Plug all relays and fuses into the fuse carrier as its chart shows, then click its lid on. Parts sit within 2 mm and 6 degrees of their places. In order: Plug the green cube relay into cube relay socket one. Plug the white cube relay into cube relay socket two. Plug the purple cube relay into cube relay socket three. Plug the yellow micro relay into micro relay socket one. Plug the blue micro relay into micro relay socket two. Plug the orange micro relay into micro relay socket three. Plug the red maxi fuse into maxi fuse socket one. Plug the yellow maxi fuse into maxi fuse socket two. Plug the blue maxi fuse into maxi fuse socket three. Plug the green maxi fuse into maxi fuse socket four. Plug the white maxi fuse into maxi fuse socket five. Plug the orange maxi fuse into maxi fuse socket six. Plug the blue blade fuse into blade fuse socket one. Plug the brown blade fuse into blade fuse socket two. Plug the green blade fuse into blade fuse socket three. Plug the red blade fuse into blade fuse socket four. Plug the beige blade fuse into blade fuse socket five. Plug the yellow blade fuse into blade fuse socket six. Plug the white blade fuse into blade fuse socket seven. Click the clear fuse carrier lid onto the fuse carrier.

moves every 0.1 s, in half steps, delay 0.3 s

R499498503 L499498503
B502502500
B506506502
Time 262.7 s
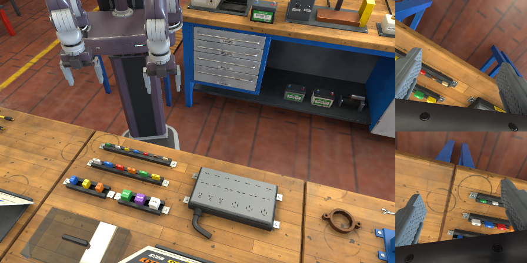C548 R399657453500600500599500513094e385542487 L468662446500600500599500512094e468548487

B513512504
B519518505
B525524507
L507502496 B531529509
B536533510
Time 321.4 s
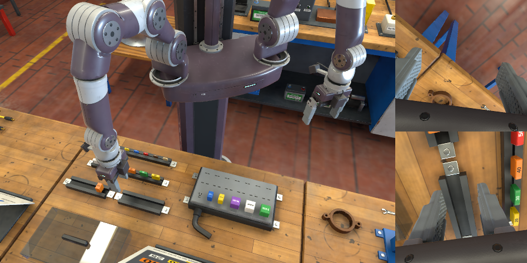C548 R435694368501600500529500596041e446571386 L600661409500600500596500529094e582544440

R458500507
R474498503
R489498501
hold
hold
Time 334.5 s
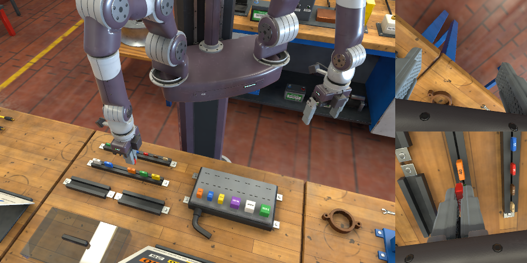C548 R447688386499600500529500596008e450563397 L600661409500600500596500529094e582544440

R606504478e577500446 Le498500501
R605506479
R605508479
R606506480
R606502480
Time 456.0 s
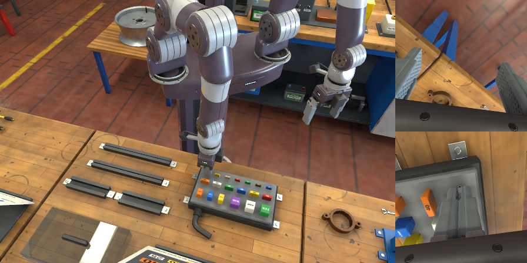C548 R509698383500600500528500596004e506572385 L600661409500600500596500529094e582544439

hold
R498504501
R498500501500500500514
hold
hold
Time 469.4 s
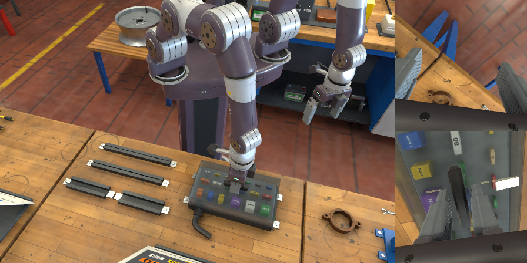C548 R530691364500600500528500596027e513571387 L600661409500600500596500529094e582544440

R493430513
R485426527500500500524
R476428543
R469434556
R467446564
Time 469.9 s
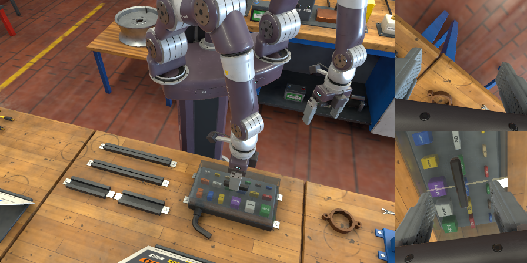C548 R530677366500600500528500596084e510562392 L600662409500600500596500529094e582544440

R467456564
R471466555
R476472543
R484482529
R490490519
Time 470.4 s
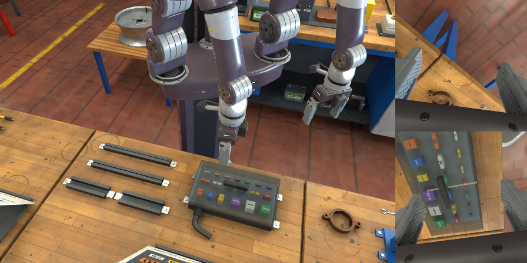C548 R521662382500600499528501596094e499545409 L600662409500600500596500529094e582544439

R494496510
hold
hold
hold
hold
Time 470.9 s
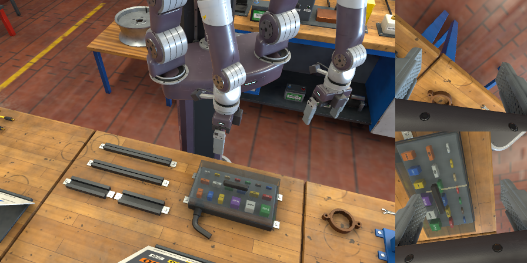C548 R519659386500600500528500596094e497542413 L600662409500600500596500529094e582544439

hold
hold
hold
hold
hold
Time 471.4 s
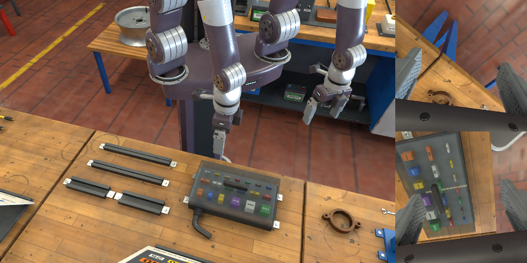C548 R519659386500600500528500596094e497542413 L600662409500600500596500529094e582544439

hold
hold
hold
hold
hold
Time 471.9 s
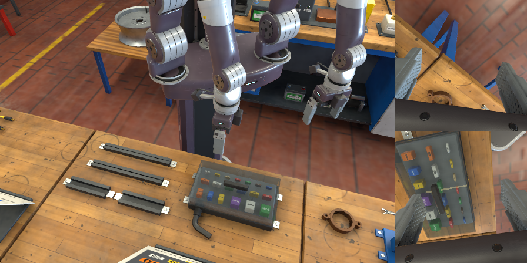C548 R519659386500600500528500596094e497542413 L600662409500600500596500529094e582544439

done
